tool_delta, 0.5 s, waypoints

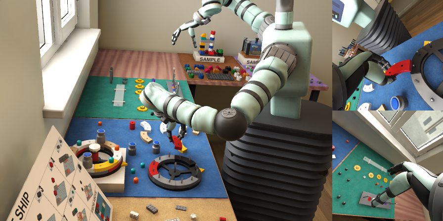R 111 372 1479, 0 100 0, -96 0 26, 81, tips 13 -10 103, 18 89 104, 3 90 105. L 81 608 1050, -1 100 0, -85 -1 -53, 20, tips 13 -23 104, 18 -56 105, 3 -56 105. Base. Camera 1428, 3 43 90, 100 -8 0

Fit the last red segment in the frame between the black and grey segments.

R501500500 L614495502501501531485t501486495i499509497m500506498 B500500500
